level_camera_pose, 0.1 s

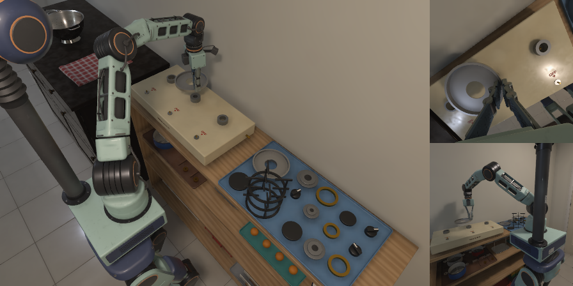R -73 801 1018, 1 100 -1, 39 -2 -92, 7. Base. Camera 980, 1 76 65, 100 -1 0
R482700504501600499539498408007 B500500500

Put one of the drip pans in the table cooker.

R473701514502600500537499407000
